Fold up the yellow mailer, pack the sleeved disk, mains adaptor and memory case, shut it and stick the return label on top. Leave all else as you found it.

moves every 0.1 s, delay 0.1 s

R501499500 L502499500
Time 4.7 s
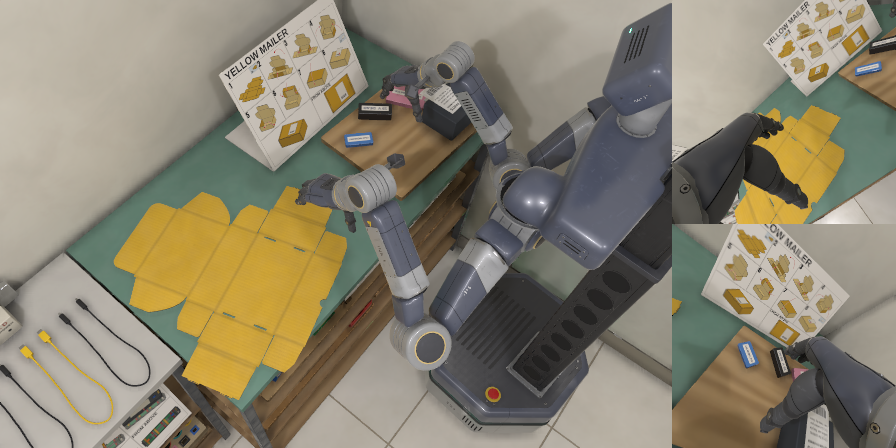C558 R542769507500600500430500571096t515488623i521606624m504606625r487607622l472604602e604772456 L498753418500600500570500429096t515512623i521394624m504394625r487393622l472396602e540754347

R501497500 L502497500
R502491500e500491500 L501490500e500492500
R502483500e501483500 L501482500e500483500
R502476500e499477500 L502476500e500478500
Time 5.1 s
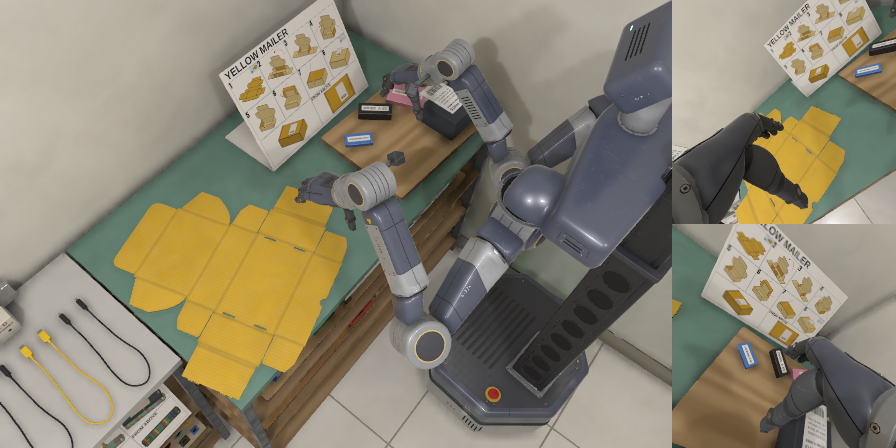C558 R542766507501600500430500571096t515488623i521606624m504606625r487607622l472604602e604770456 L498750418501600500570500429096t515512623i521394624m504394625r487393622l472396602e540752347

R502474500e498476501 L502474500e498477501
R501474500e498476501 L501474500e498476501
R501477500e499478500 L501477500e500478500
R502479500e500479500 L502479500e500480500
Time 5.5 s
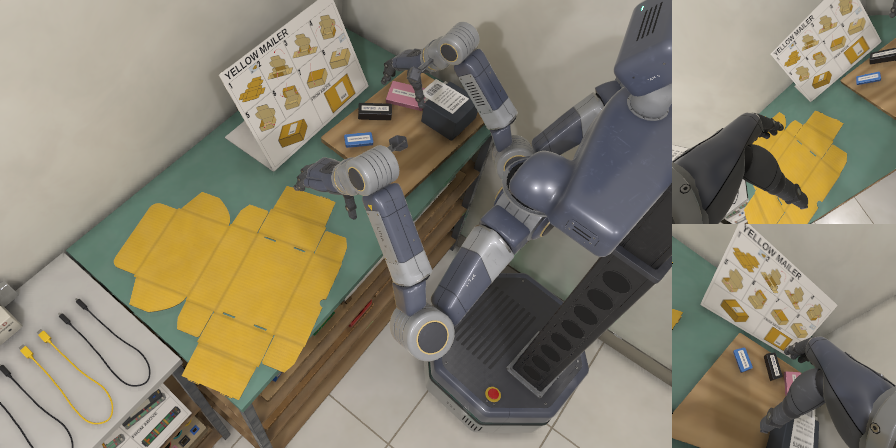C558 R542755507500600500430500571096t515488623i521606624m504606625r487607622l472604602e603760457 L498739418501600500570500429096t515512623i521394624m504394625r487393622l472396602e539742347

R502479500e500480500 L502479500e500480500
R502482500e501482500 L502482500e501482500
R501489500e503487500 L501489500e503488500
Re502495499
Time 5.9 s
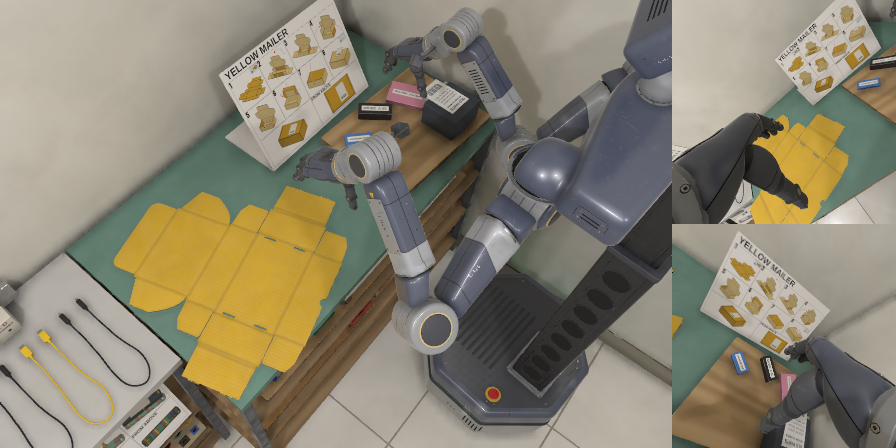C558 R542747507500600500430500571096t515488623i521606624m504606625r487607622l472604602e603751457 L498731418501600500570500429096t515512623i521394624m504394625r487393622l472396602e539733347

hold
L502499500
hold
hold
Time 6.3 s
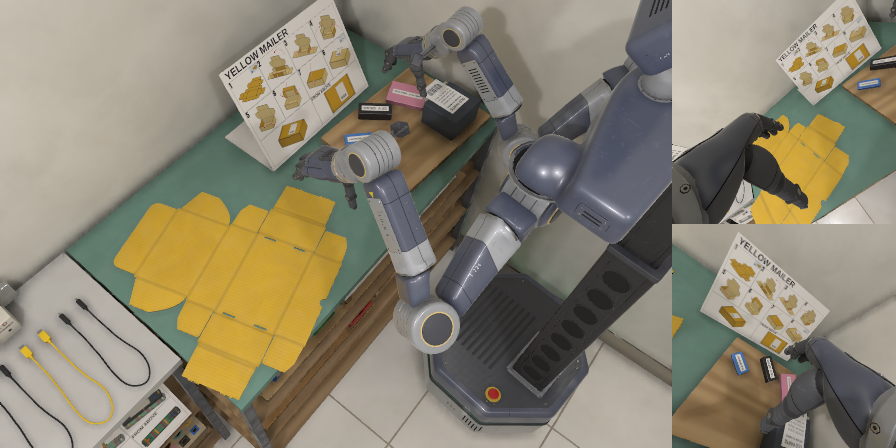C558 R542747507501600500430500571096t515488623i521606624m504606625r487607622l472604602e604750456 L498731418501600500570500429096t515512623i521394624m504394625r487393622l472396602e540732347

B500502500
B498508502
B497517504
B495526505
B493534506
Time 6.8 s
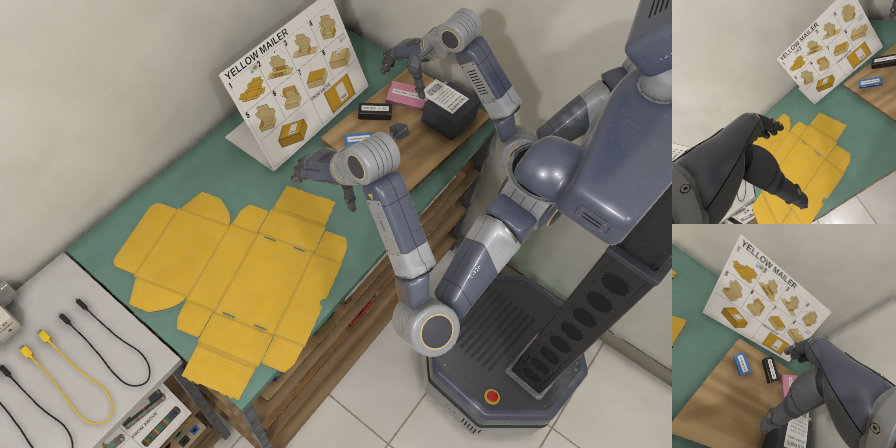C558 R540747504500600500429501571096t515488623i521606624m504606625r487607622l472604602e602750453 L497731415500600500571500429096t515512623i521394624m504394625r487393622l472396602e538732343

B492541508
B491546510
B490551511
B489554511
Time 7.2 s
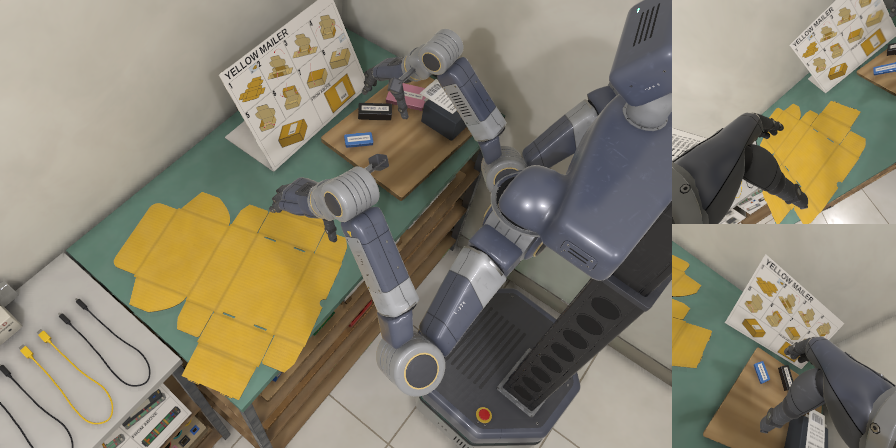C558 R527747486500600500428500569096t515488623i521606624m504606625r487607622l472604602e591750438 L487731396501600500572500431096t515512623i521394624m504394625r487393622l472396602e530732326

B488557511
B488558512
B489557512
B490554511
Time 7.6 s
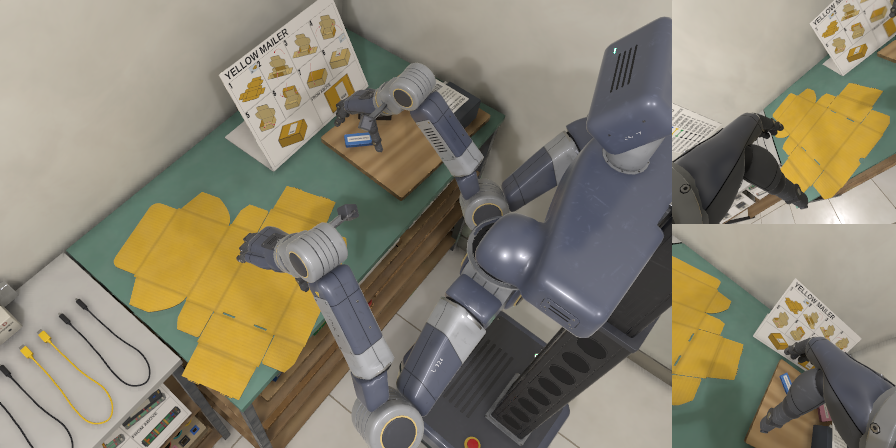C558 R511747461501600500425500567096t515488623i521606624m504606625r487607622l472604602e576750415 L474731369501600500575500434096t515512623i521394624m504394625r487393622l472396602e520732301

B490551510
B491546509
B492540508
B493533507
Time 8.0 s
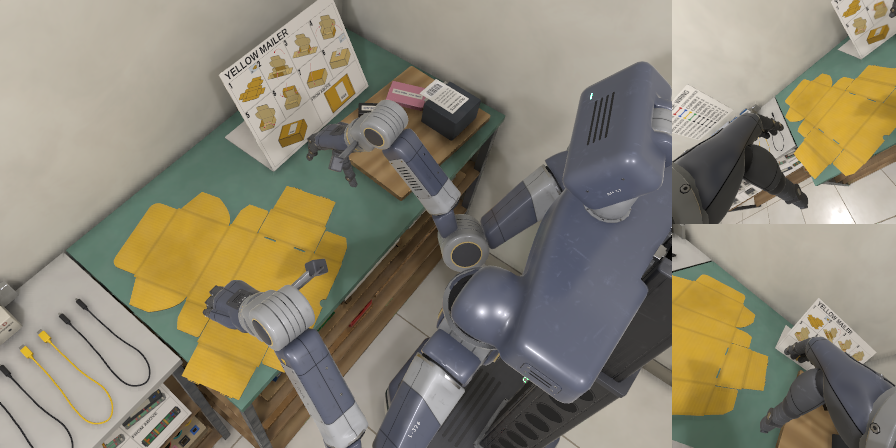C558 R497747438501600500423500564096t515488623i521606624m504606625r487607622l472604602e564750394 L462731345501600500577500436096t515512623i521394624m504394625r487393622l472396602e510732279

B495525506
B497517504
B498508501
hold
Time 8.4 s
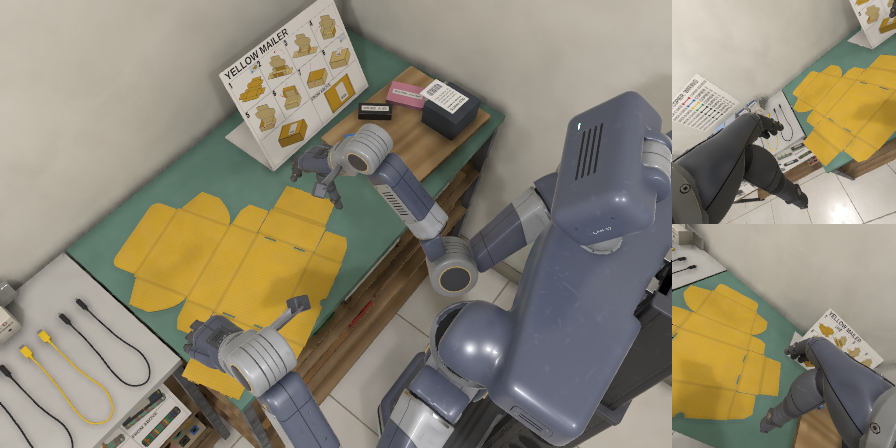C558 R490746425501600500422500563096t515488623i521606624m504606625r487607622l472604602e557750383 L457731332501600501578500437096t515512623i521394624m504394625r487393622l472396602e506732267

hold
hold
hold
hold
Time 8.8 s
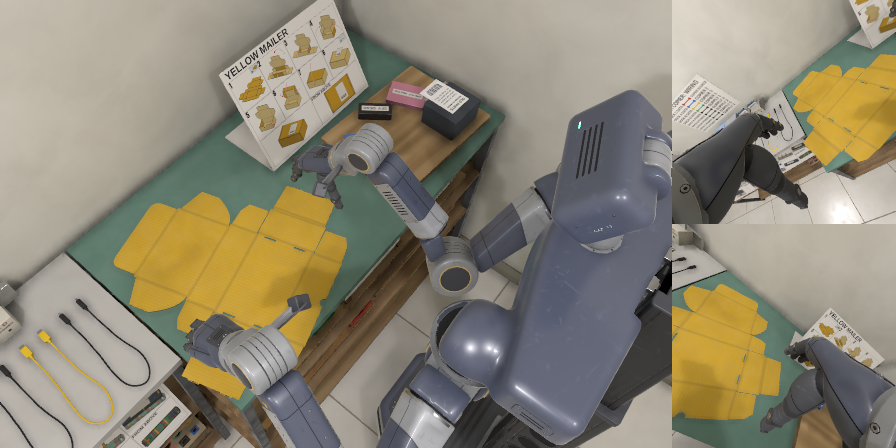C558 R490747426500600500422500563096t515488623i521606624m504606625r487607622l472604602e557750382 L457731333500600500578500437096t515512623i521394624m504394625r487393622l472396602e506732266

hold
hold
hold
hold
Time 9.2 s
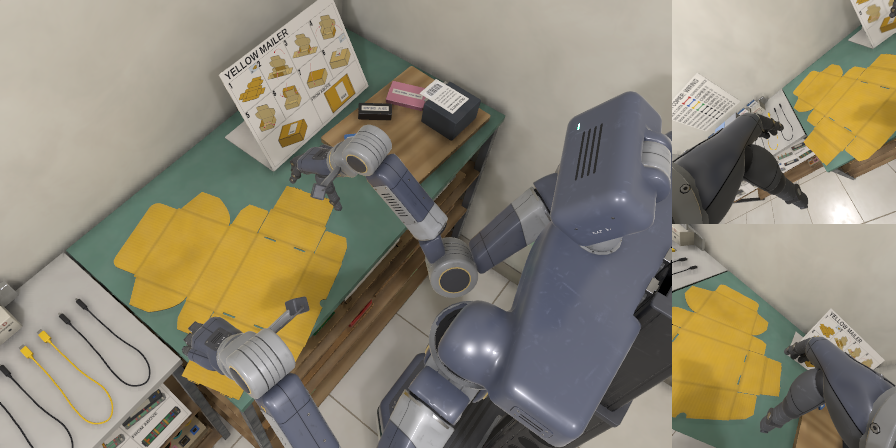C558 R490747425501600500422500563096t515488623i521606624m504606625r487607622l472604602e557750382 L457731332501600500578500437096t515512623i521394624m504394625r487393622l472396602e506732266

L499498501500500501500
L493496502501499502500e495504505
L485494505502498504500e490507511
L479492508503497506500e486510517
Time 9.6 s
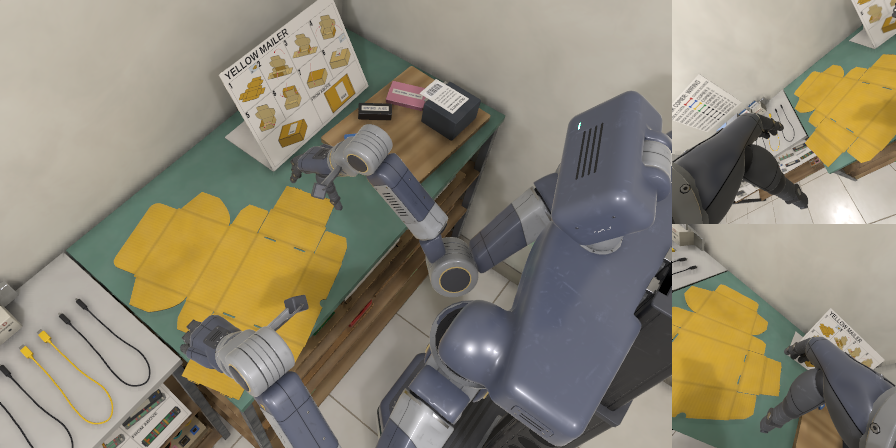C558 R490747425501600500422500563096t515488623i521606624m504606625r487607622l472604602e557750382 L455731332499600501578501438096t515512623i521394624m504394625r487393622l472396602e505732267

L473491510504496507500e484512522
L469492512505496507500e482514527
L465494513505495506500e481516533
L463498514504493505500e481518539
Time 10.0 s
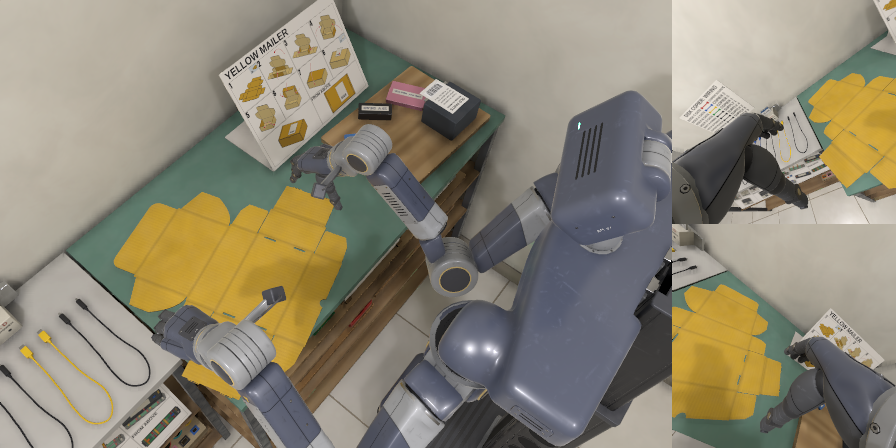C558 R490747425501600500422500563096t515488623i521606624m504606625r487607622l472604602e557750382 L443727337490599507581512442096t515512623i521394624m504394625r487393622l472396602e498737276

L463504516503492504500e483519543
L464512517502492502500e487521546
L466521518501492500500e491521549
L471531520499492498500e496521550
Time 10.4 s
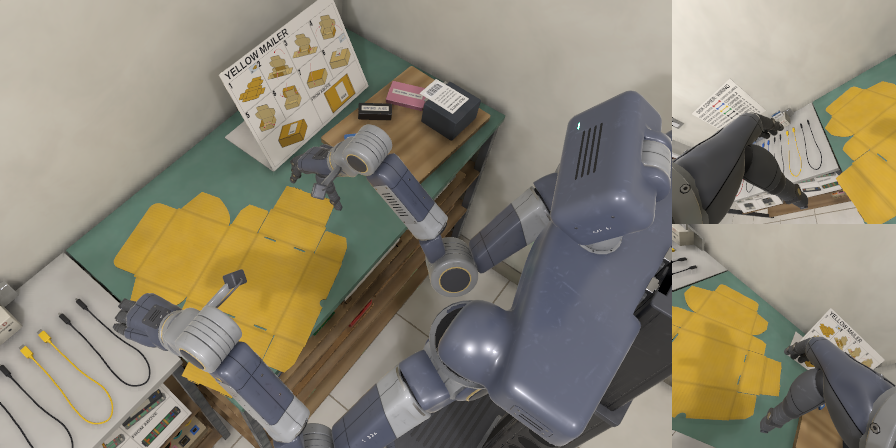C558 R490747425501600500422500563096t515488623i521606624m504606625r487607622l472604602e558750382 L426729344485598511586518452096t515512623i521394624m504394625r487393622l472396602e491745295

L477541522496492496500e501521550
L484548523493493494500e506519548
L492554523491495492500e510518546
L499556522489497492500e513517542
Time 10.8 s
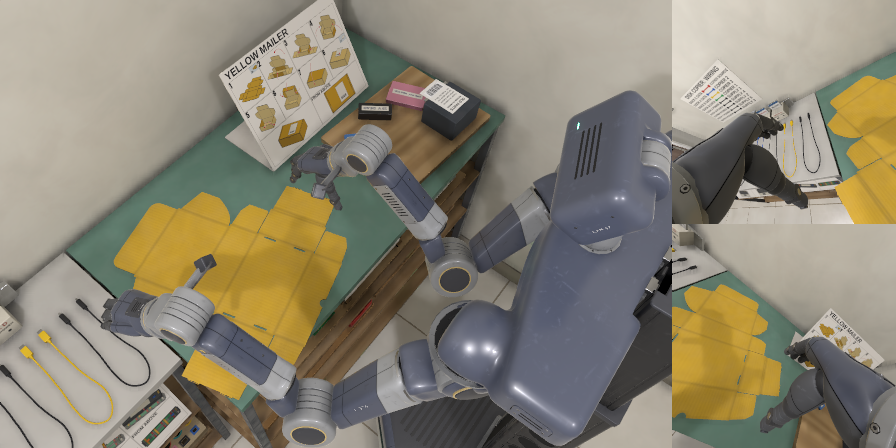C558 R490747425501600500422500563096t515488623i521606624m504606625r487607622l472604602e558750382 L415747353491600504592510461096t515512623i521394624m504394625r487393622l472396602e491754316

L506556520487499492500e515516537
L511553518487500492500e517513532
L514548516487501493500e517511527
L516541512488502494500e515509522
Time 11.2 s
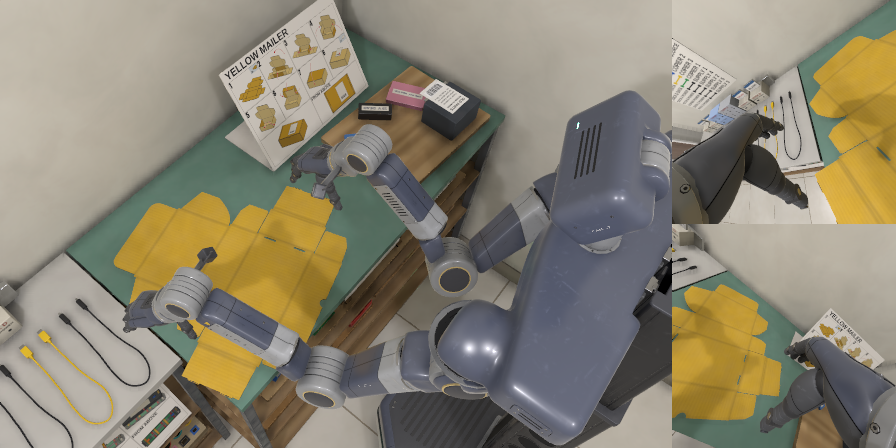C558 R490747425501600500422500563096t515488623i521606624m504606625r487607622l472604602e557750382 L417772361505599487593490464096t515512623i521394624m504394625r487393622l472396602e497760332

L515533509490502495500e513508517
L512524506492501497500e510505512
L509515504495501498500e506502508
L505507502497501499500
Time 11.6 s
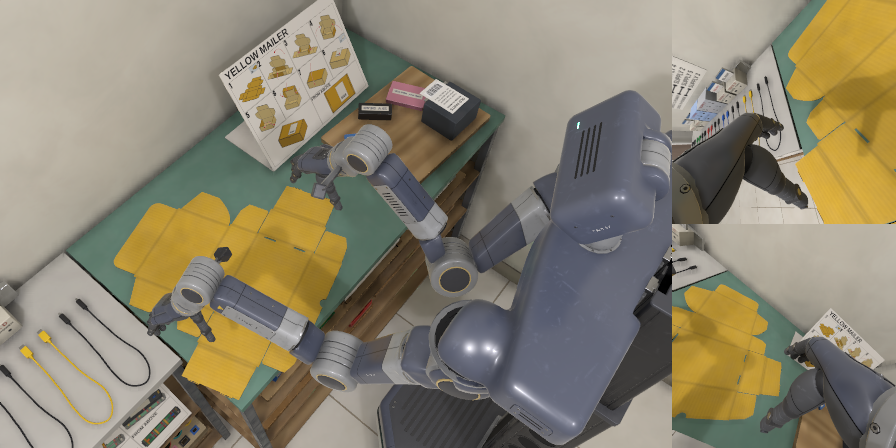C558 R490747425501600500422500563096t515488623i521606624m504606625r487607622l472604602e557750382 L423787364512595471591478464096t515512623i521394624m504394625r487393622l472396602e503764340

L503502501
hold
hold
L501498500
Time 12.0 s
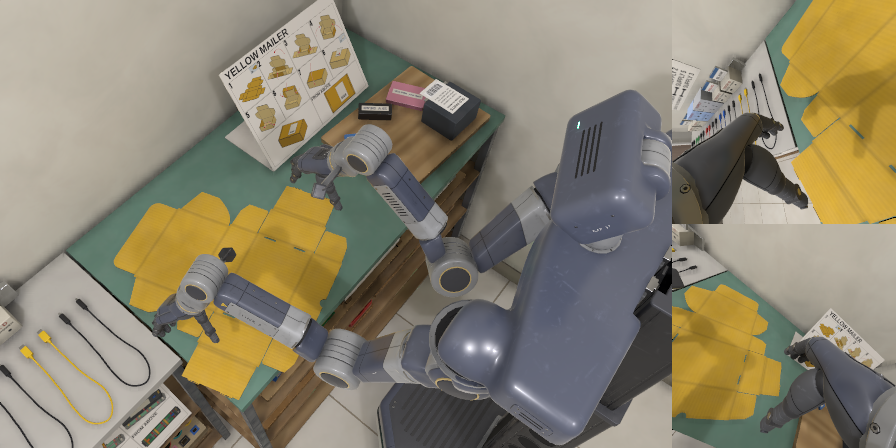C558 R490747425501600500422500563096t515488623i521606624m504606625r487607622l472604602e558750382 L424789365513594468590476464096t515512623i521394624m504394625r487393622l472396602e504765341

hold
hold
L502498500
L502497500
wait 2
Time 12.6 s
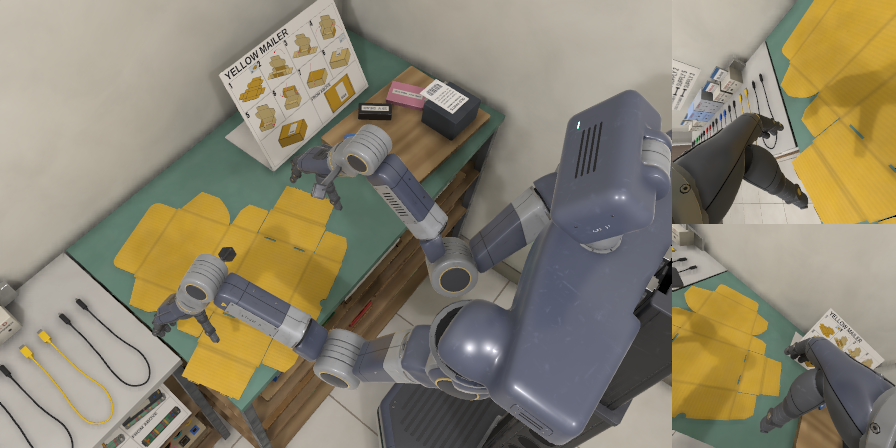C558 R490747425501600500422500563096t515488623i521606624m504606625r487607622l472604602e558750382 L424789365513594469590476464096t515512623i521394624m504394625r487393622l472396602e504764341

hold
R500499500
R496500501501498500500
R488502505502496501500e496500511
R479504509503493501500e494501520
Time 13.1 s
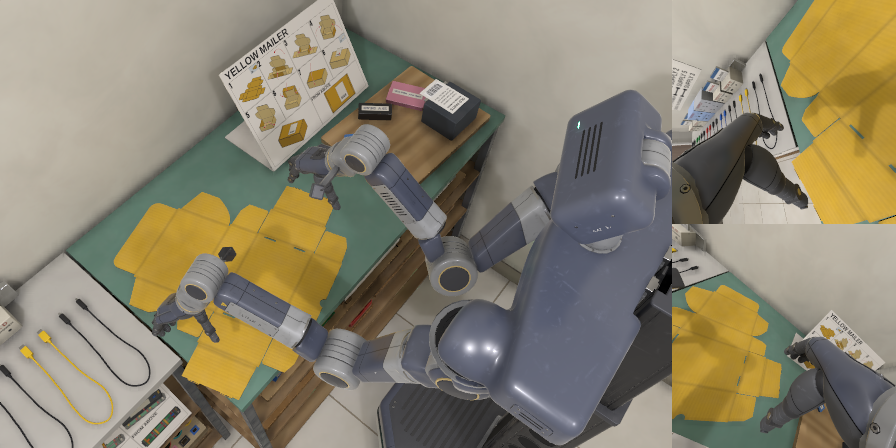C558 R488747426500600501421500561096t515488623i521606624m504606625r487607622l472604602e557749382 L424789365513594469590476464096t515512623i521394624m504394625r487393622l472396602e504764341

R472509513504490500500e493501527
R468515516503489500500e493501533
R468522521502488499500e495501539
R471530526501489498500e497501542
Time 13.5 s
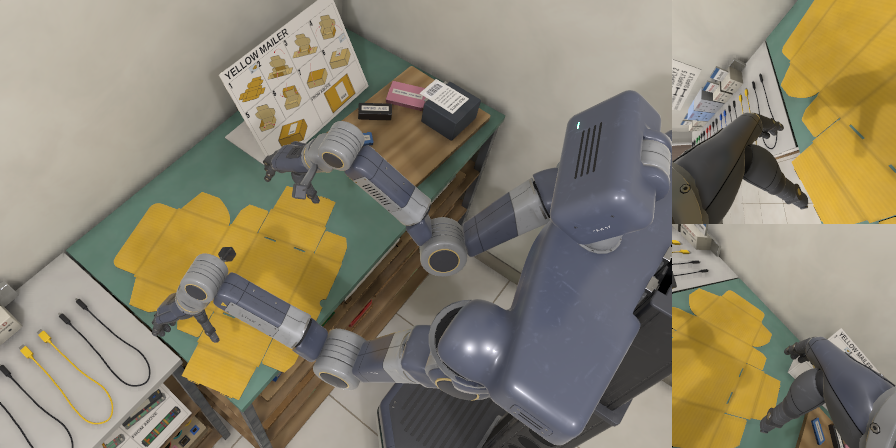C558 R475752432501600506413498549096t515488623i521606624m504606625r487607622l472604602e554750393 L424789365513594469590476464096t515512623i521394624m504394625r487393622l472396602e504765341

R476539531499490497500e501501544
R484545535497493497500e504501544
R493548538496496497500e507501542
R502547538495498497500e509502538
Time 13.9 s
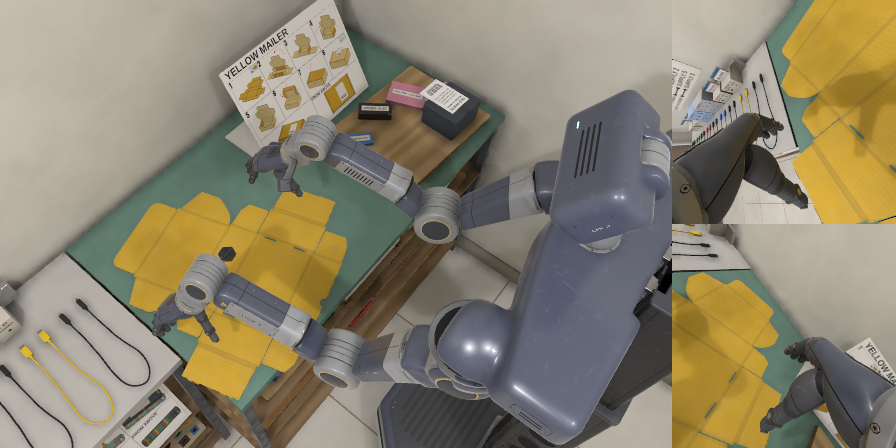C558 R465770446506600504407504537096t515488623i521606624m504606625r487607622l472604602e554750412 L424789365513594469590476464096t515512623i521394624m504394625r487393622l472396602e504764341

R508543536494500497500e509501532
R510535530495501498500e508500526
R510525522496501499500e507500518
R507514512e504500510
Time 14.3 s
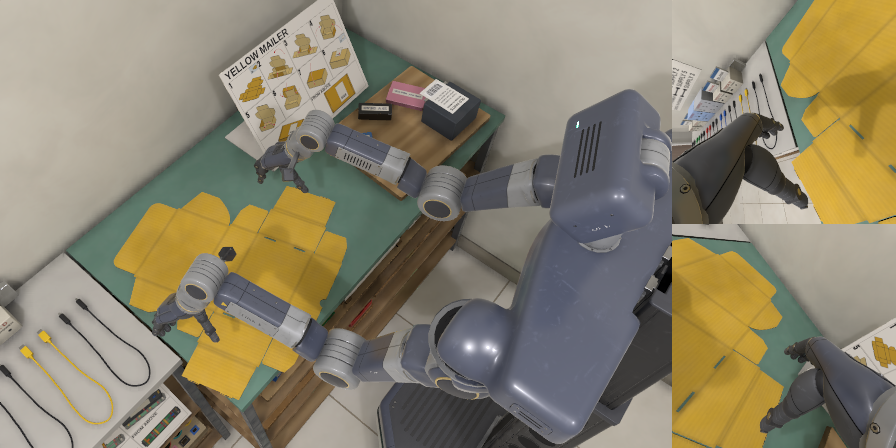C558 R468787460511599497408512536096t515488623i521606624m504606625r487607622l472604602e558750426 L424789365513594469590476464096t515512623i521394624m504394625r487393622l472396602e504765341

R504504504499501500500
hold
hold
hold
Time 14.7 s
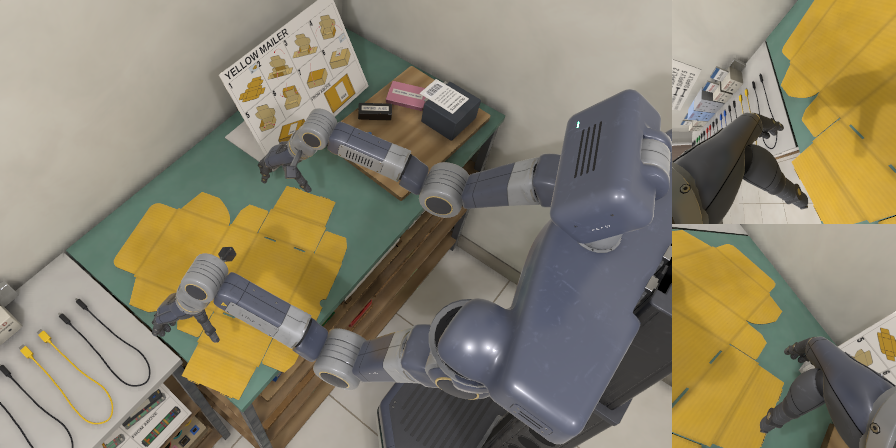C558 R469789462511599495408512537096t515488623i521606624m504606625r487607622l472604602e559750428 L424789365513594469590476464096t515512623i521394624m504394625r487393622l472396602e504765341

hold
hold
R502499500
R503499500
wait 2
R501501500t500501500i500499500m500499500r500499500 L502502500t500499500i500501500m500501500r500501500
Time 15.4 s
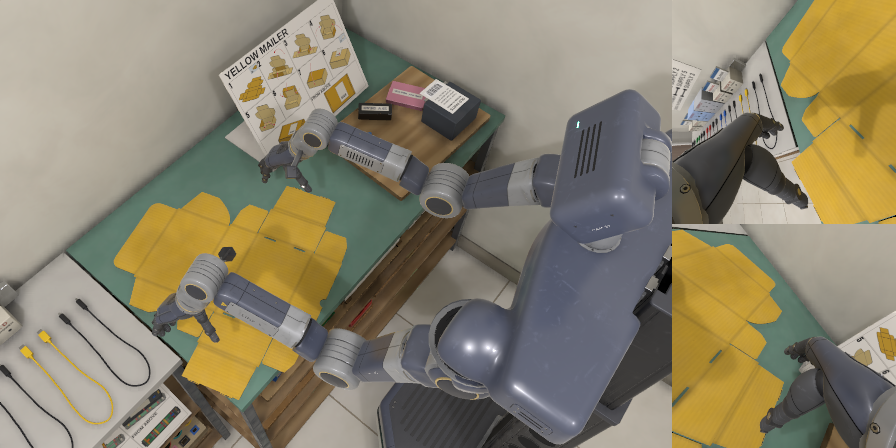C558 R470789462511599495408512537096t515488623i521606624m504606625r487607622l472604602e560751428 L424789365513594469590476464096t515512623i521394624m504394625r487393622l472396602e504765341

R501513499t500505501i500495501m500495500r500495500l500497502 L502514500t500491501i500509501m500509500r500509500l500507504
R502524499501500500500i500494501 L502525500t500488501i500513501m500512500r500512500l500509505
R502519499t500504501m500495500r500495500l500497502 L502519500t500485501i500514501m500512500r500512500l501509504
Rt500506501i500497500m500499500l500498501 Lt500487500i500512500m500512500r500512500l501510504
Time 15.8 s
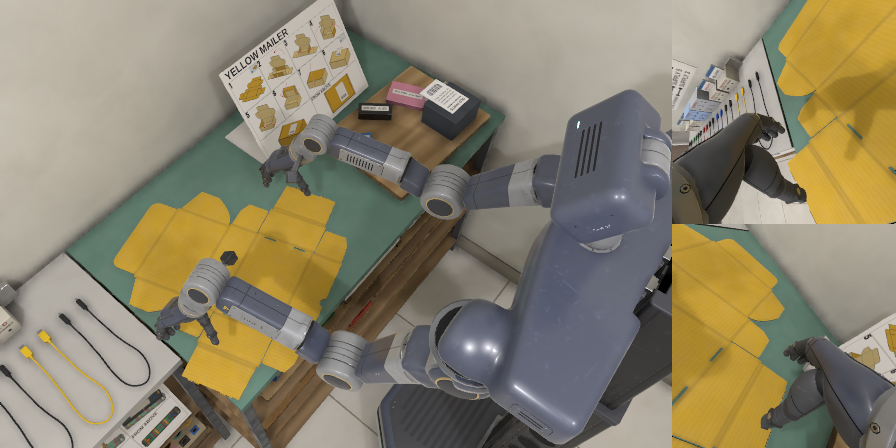C558 R470795462512599496408512537095t515492624i521601625m504602625r488602622l472602604e560752428 L424795365513594469590476464086t515504624i521404625m504402625r488401622l472401605e506766340

Rt500501500i500499500m500498500 L501499500t500488500i500511500m500512500r500512500l500508502
R502499500i500501500 Lt500488500i500511500m500512500r500512500l500509502
Rt500498500 Lt500495500i500505500m500505500r500505500
Lt500497500i500504500m500505500r500505500l500505500
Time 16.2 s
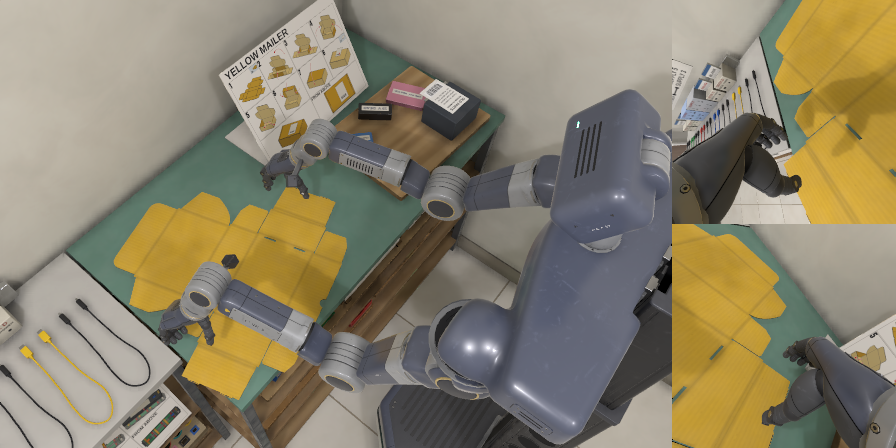C558 R470797462511599496408512537090t515495624i521599625m504600625r488600622l472600605e561752428 L424796365513594469590476464055t515488624i521419626m504417625r488417622l472413609e507767340

Lt500501500i500501500m500501500l500505500
Lt500492499i500506499m500503499r500503500
R502502500 L501501500t500498500i500501500m500502500
R500515500 L501515500t500491499i500505499m500503499
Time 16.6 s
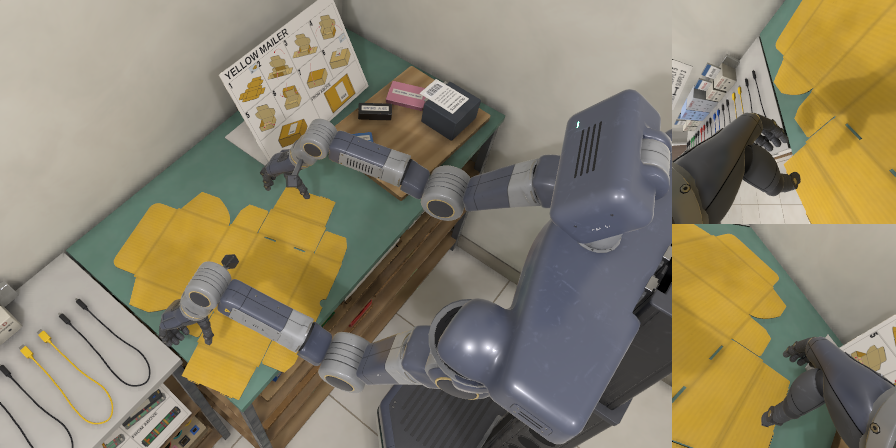C558 R469797462512599496408512537091t515494625i521600625m504599625r488600622l472600605e561752428 L424796365513594469590476464048t515485624i521423625m504421625r488421622l472420609e507767340

R499529500 L500528500t500502500i500498500m500501500
R499528500 L500528500
R500521500 L500520501
R501514500 L501513500
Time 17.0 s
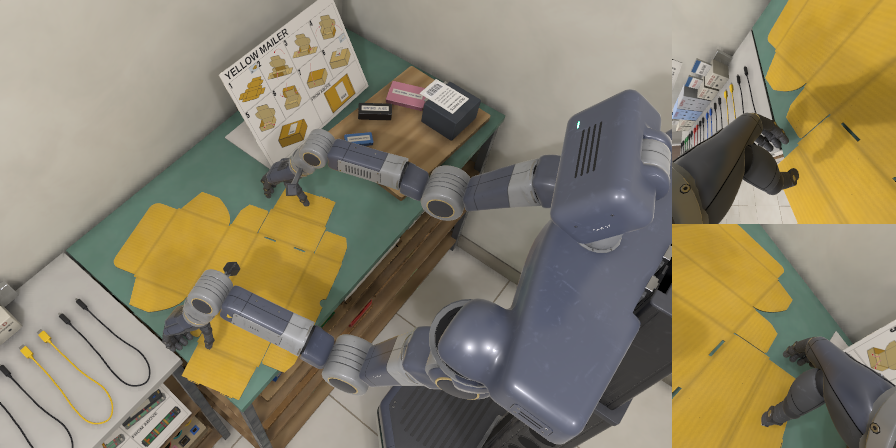C558 R469806462512599496408513537091t515494625i521600625m504599625r488600622l472600605e560752428 L424806365513594468590475464043t515482624i521424625m504423625r488422622l472420610e509768339

R502511500 L502508500
R502506500 L502504500
hold
Rm500502501 L501502500500500499500
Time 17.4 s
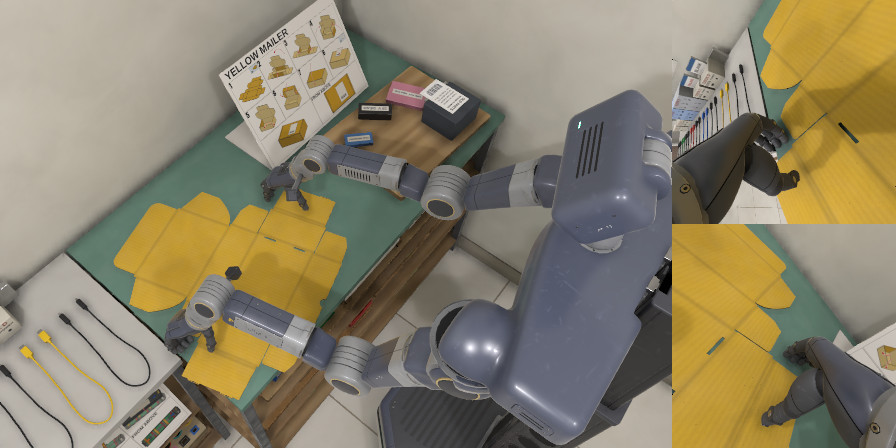C558 R468810462510599496408511537090t515494625i521600625m504598625r488600622l472600605e560752428 L424810365512594469590476464045t515483624i521423625m504423625r488422622l472420610e509769339

Rm500503501
R504504499 L503502500i501499501
R509503498 L509502503i501498501
R515502496m500504501 L516501505
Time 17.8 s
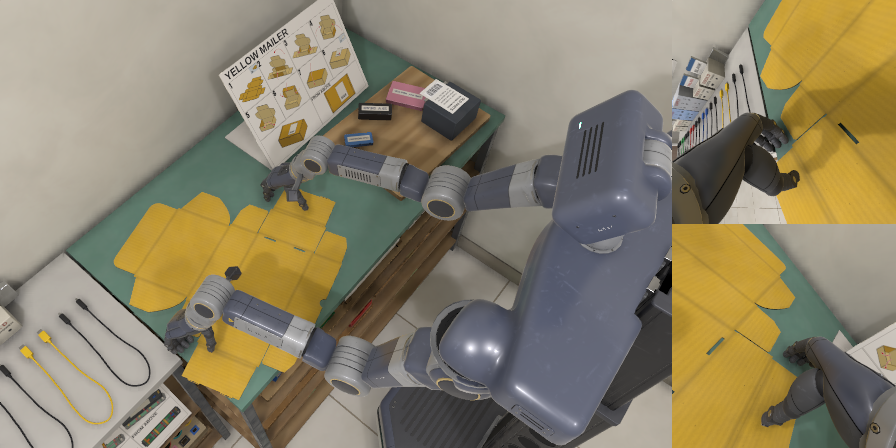C558 R468810462510599497408510537090t515494625i521600625m504597625r488600622l472600605e560752428 L424810365512594469590477464045t515483624i521424625m504423625r488422622l472420610e509769339

R524501494499502498500 L520502506500502499500
R533501491499504498500m499498501 L520502505500505499500
R538501489499506499500m499496500 L520502503499507499500
R540501487499507499500 L519502503499507498500
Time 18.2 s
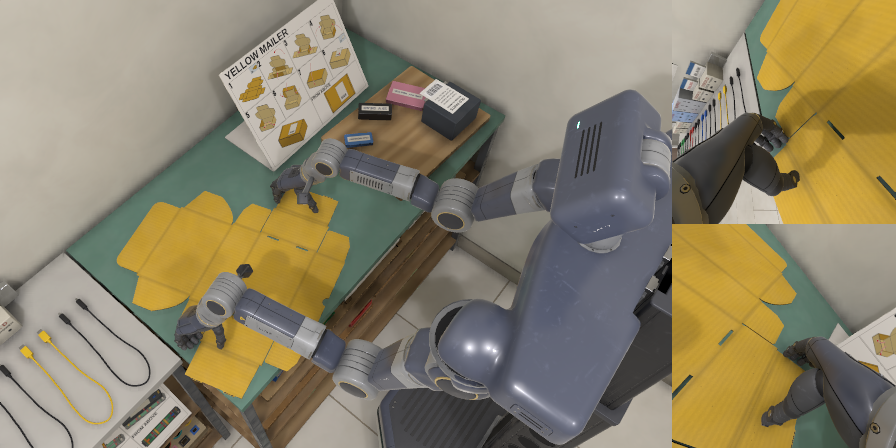C558 R477810460510599496409511540093t515494625i521601625m504603626r488600622l472600605e569762424 L430809367511595469589477461046t515483624i520422626m504423625r488422622l472420610e514772338

R540501487499508498500i500499500m500496500 L519502503500507498500
R540502487499508498500 L519502503500508499500
R540502487499507498500i500499501m501497501 L519502503499508499500i502500500
R541502487499507498500 L519503503499508498500
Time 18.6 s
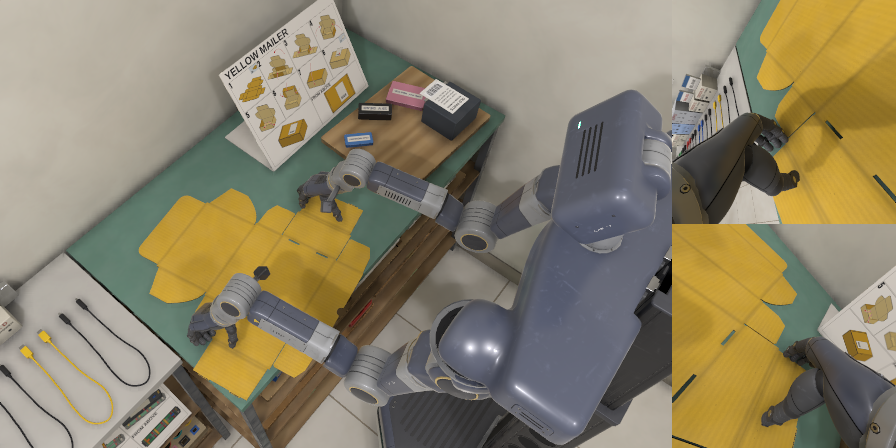C558 R493810454509599495414510550092t515494625i521600625m503601625r488600622l472600605e582773418 L436809368507595468585477452046t515483624i521422626m504423625r488422622l472420610e519775336

R540502487499508499500i500499500m500497500 L518503503499508498500i501500500
R539502487499507499500m500496500 L519503502499508499500
R537502489499506498500i500499499 L519503501500507499500
R534502490499505498500 L519503499500505498500i501500500
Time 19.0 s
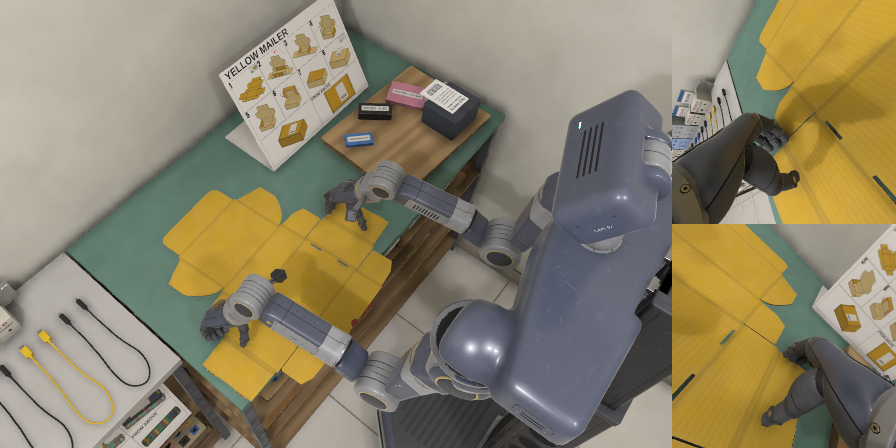C558 R509810449508600494420510559091t515494625i521599626m504599625r488600622l472600605e596780412 L443809370503594467578477442046t515483624i521422625m504423625r488422622l472420610e524777334

R529502491499504498500 L520503497499503498500
R523502493i500501500 L519503496i501501500
R514502496 L513503497499501499500
R507502499
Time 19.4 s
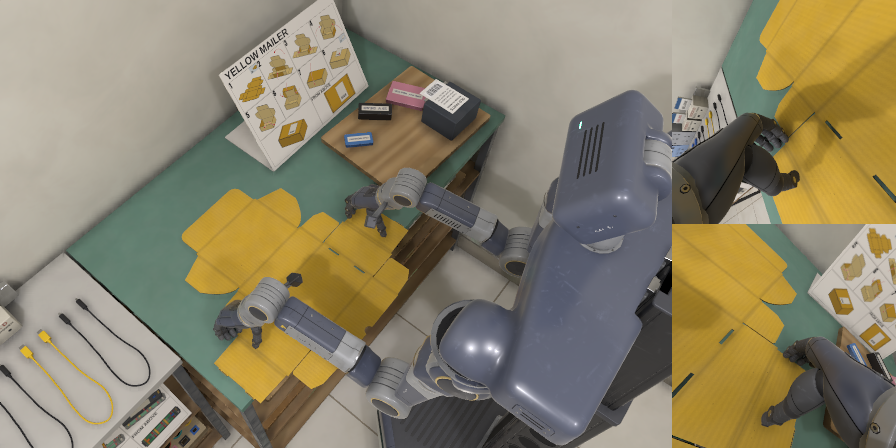C558 R521810445508599494423510563090t515494625i521598625m505599625r488600622l472600605e606782408 L450809369502594467575477439046t515483624i521422625m504423625r488422622l472420610e530780331

Rm499498501
hold
R502500501499500499500 L503500499500500498500i500500501
R500488505499497499500 L503489501503499498500
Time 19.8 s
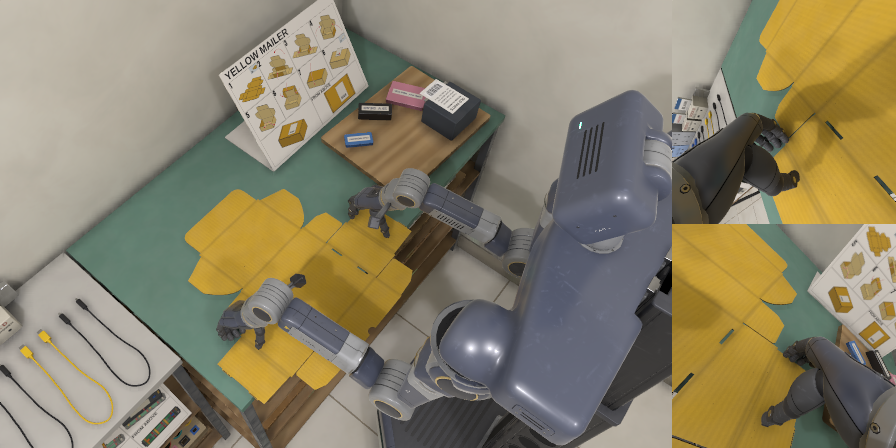C558 R522810445509599494423511563090t515494625i521599625m505599625r488600622l472600605e607782407 L451809369502594467575477438045t515483624i522423625m504423625r488422622l472420610e531780331

R498477511499494500500 L504478503508499498500
R497478517500488502500m500501500 L511480505515497498500
R498488520501482503500 L521491507521496497500i499500499
R499493522501480503500m500502499 L526497509524496497500
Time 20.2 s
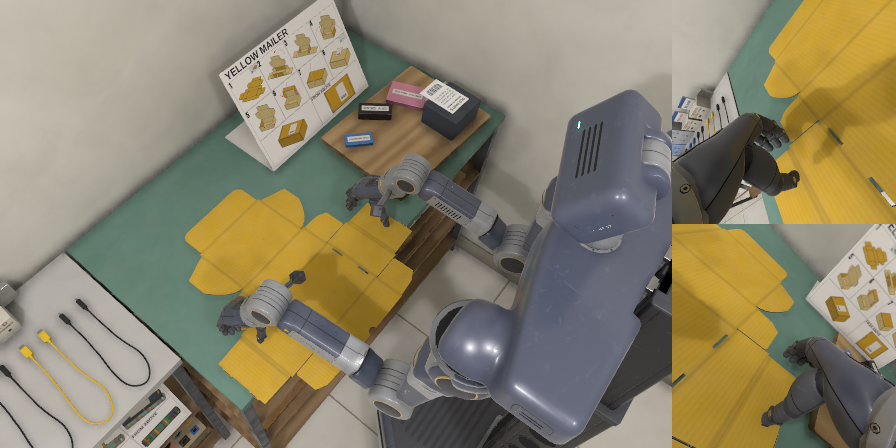C558 R521803450509599494417511554090t515494625i521599625m504597626r488600622l472600605e603781410 L454803371505598479576483437045t515483624i522423626m504423625r488422622l472420610e531780331

R499494523501480503500 L526498510525495497500
R498495523501480503500 L525499510525495497500
R498495523501480503500 L525499509524496497500
R499494523501479503500 L526499509524495496500
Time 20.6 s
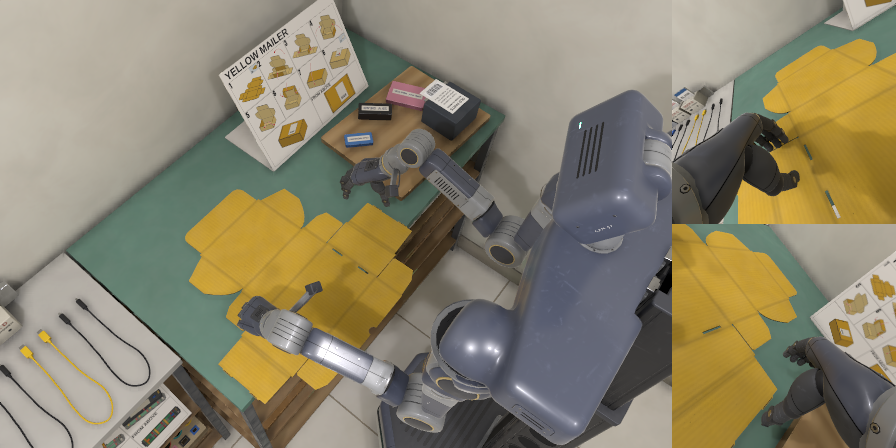C558 R519801460506600498404506527091t515494625i521599625m504599625r488600622l472600605e599780415 L465802377510598517580502440045t515483624i521423625m504423625r488422622l472420610e546783324

R499494523501479503500 L526500509525495496500
R499495522501480503500 L526501510525496497500
R499495521501481503500 L524500509523496497500
R499496513500488502500 L515500505515497498500
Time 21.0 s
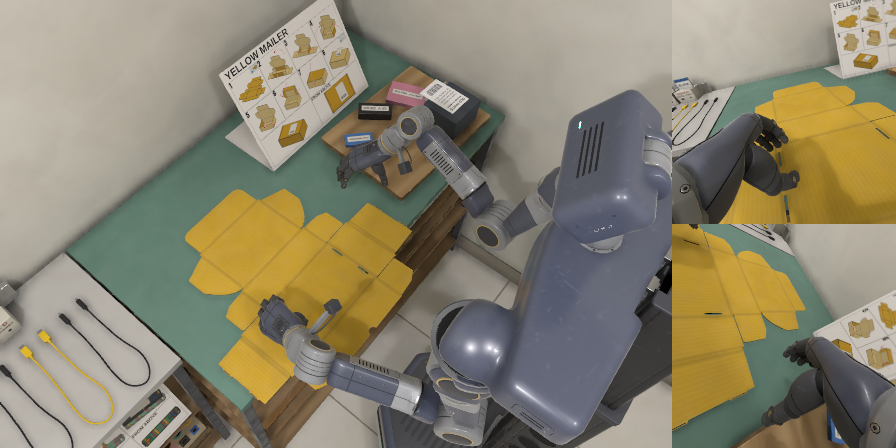C558 R518798470502600500400502496091t515494625i521599625m504599625r488600622l472600605e593776424 L476802382512585552584519449046t515483624i521423625m504423625r488422622l472420610e562782318

hold
L501500500
R501500499
hold
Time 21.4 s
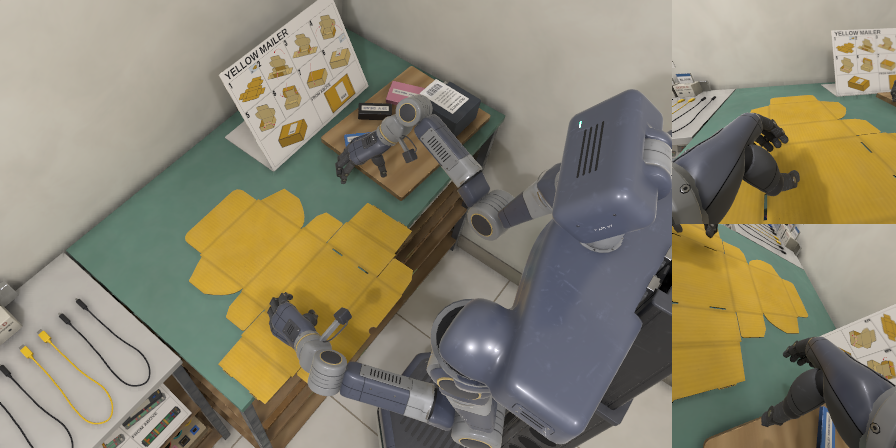C558 R518797473500600500401500485091t515494625i521599625m504599625r488600622l472600605e590774428 L480802384512577563586523455046t515483624i521423625m504423625r488422622l472420610e568780316

hold
L501500500
R500500499 L501501499
hold
hold
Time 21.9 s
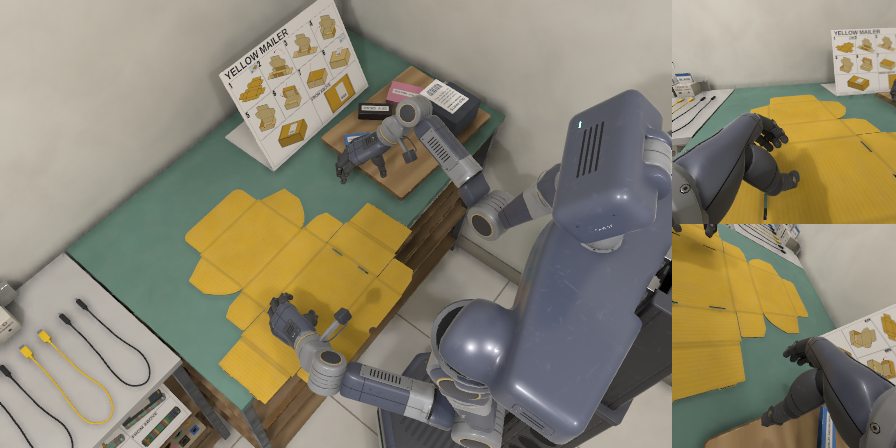C558 R518798473500600500401500485091t515494625i521599625m504599625r488600622l472600605e591774428 L480802384512577563586523454046t515483624i521423625m504423625r488422622l472420610e568780315

hold
L502500500
L509501502
L522504504
L533505504e525490482
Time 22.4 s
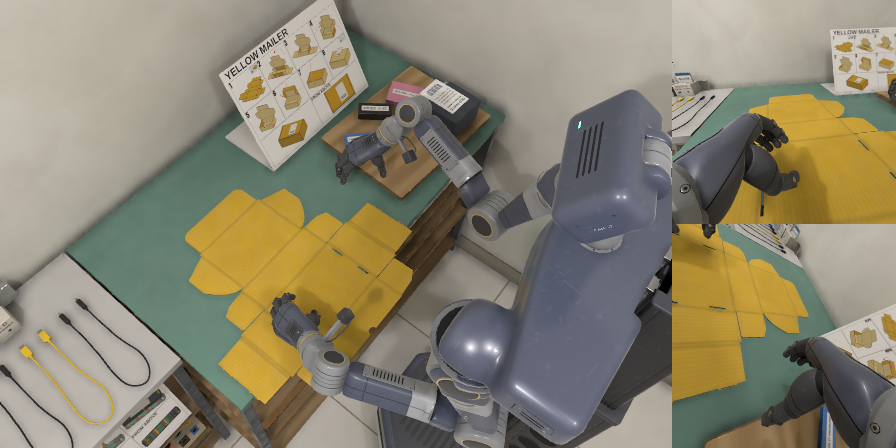C558 R518798473500600500401500485091t515494625i521599625m504599625r488600622l472600605e591774428 L482802385512577563586523455046t515483624i521423625m504423625r488422622l472420610e569780315

L536504503e526487478
L531502501e521487480
L520501500e513491486
L509500500500500500500
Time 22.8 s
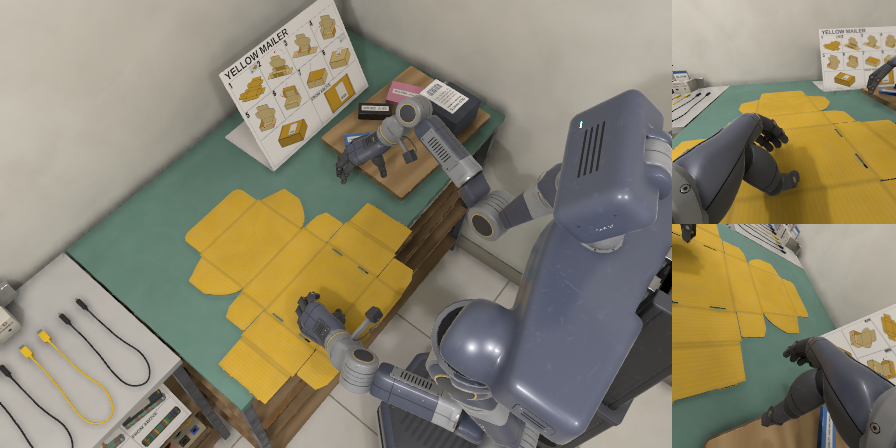C558 R518798473500600500401500485091t515494625i521599625m504599625r488600622l472600605e591774428 L496804386512577562586523455046t515483624i521423625m504423625r488422622l472420610e580775306

hold
hold
hold
Rt510503500i500500501m500494501r500494500l500495502
Rt521516499i502518493m500483500r500481501l499489504
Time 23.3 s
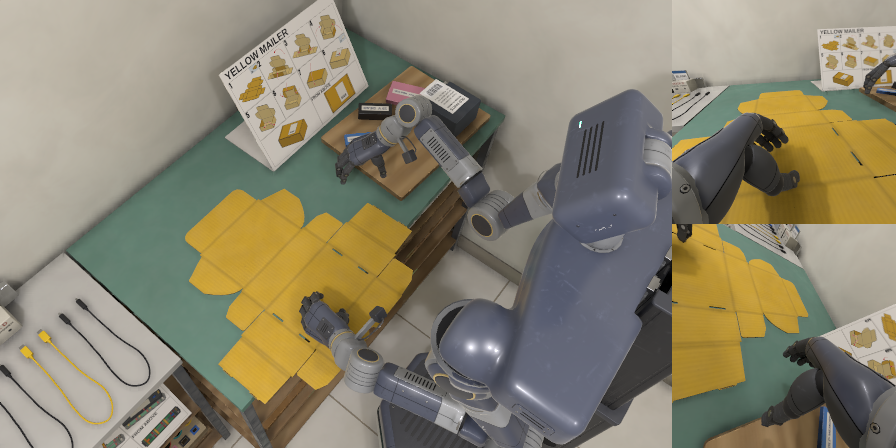C558 R518798473500600500401500485091t515494625i521599625m504599625r488600622l472600605e591774428 L497804386512577562586523455046t515483624i521423625m504423625r488422622l472420610e581774305

Rt520529500i503517494m500486502r498481501l496483506
Rt515538497m500482497r497482499l497483504
Rt509541490i502512493m500482496r499482497l498483503
Rt505542481m501483495r501483496l501483501
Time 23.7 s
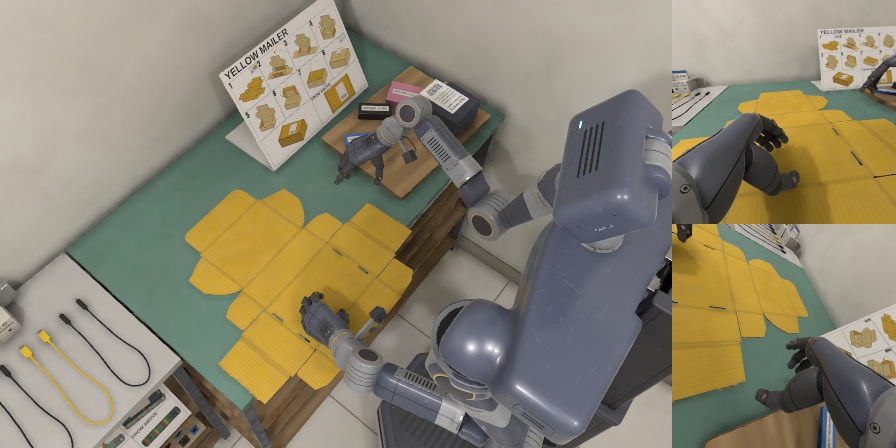C558 R518798473500600500401500485063t537521625i524616619m504582626r486579622l468583611e591774428 L497804386512577562586523455046t515483624i521423625m504423625r488422622l472420610e581774305

Rt501538476i501509494m501484494r502483495l503484499
Rt496532473i501511491m501484492r502484493l505485498
Rt496522478i501511491m500485491r502485492l506486497
Ri501511491m500486491r502486491l506486495
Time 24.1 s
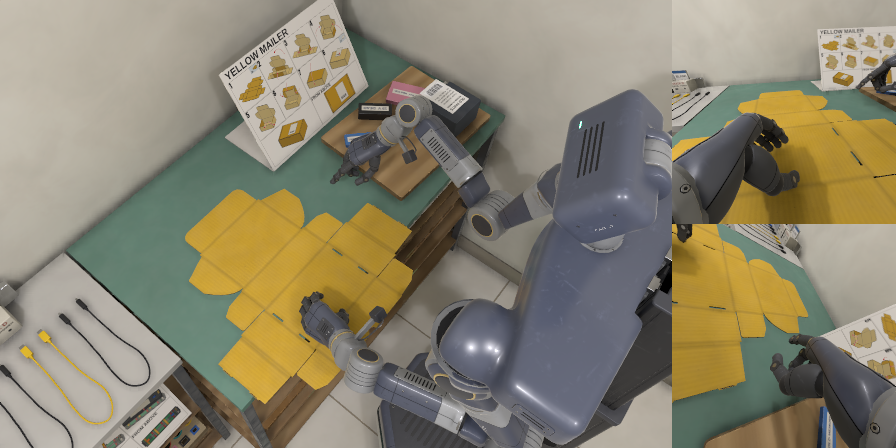C558 R518798473500600500401500485008t541571599i525628612m505559617r487557616l471562610e591774428 L497804386512577562586523455046t515483624i521423625m504423625r488422622l472420610e581774305

Rt501504493i501511489m500487489r502487490l505486494
Ri501507492m501489489r502488489l504486494
Rt504501498m501490488r502489489l506488493 L501501499501500501500
Rt504501498m500491488r501490488l507488492 L503510500504499504500
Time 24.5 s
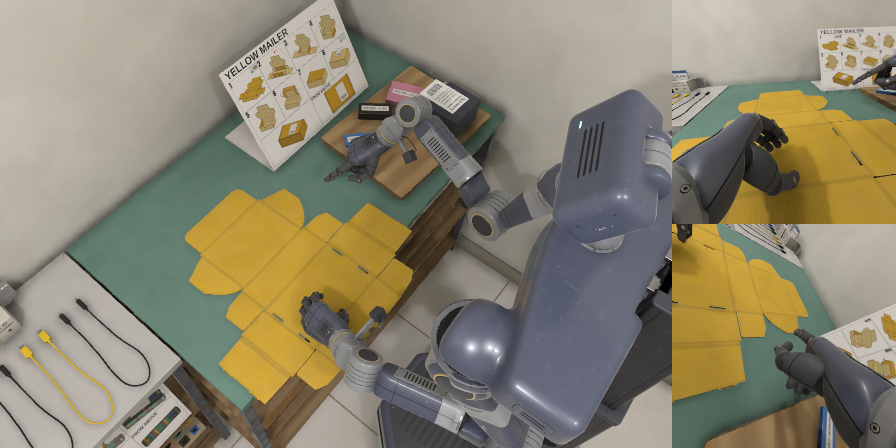C558 R518798473500600500401500485000t541583585i526642599m505541604r490539603l475545605e591774428 L497804386512577562586523455046t515483624i521423625m504423625r488422622l472420610e581774305

Rt504501497m500492487r501491487l509492492 L505518500506499507500
Rt502499499m500493487r501492487l508497495 L503516499505499507500
R500500499t497498502m500496488r501495488l505498495 L501509498504499505500
R499502500500499501500t496499503m500498491r500498491l504499495 L501507499503499504500
